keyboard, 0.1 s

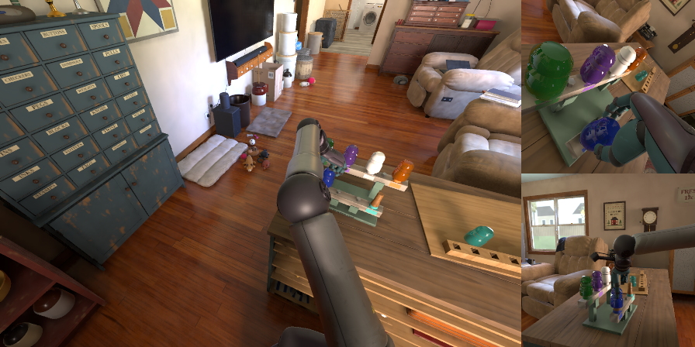R 277 564 599, 2 100 0, 100 -2 -3, 45, tips 15 16 124, 24 75 126, 6 77 126, -10 42 56, -22 42 51. Base. Camera 735, 0 69 72, 100 0 0

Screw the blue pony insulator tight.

> q11 z4
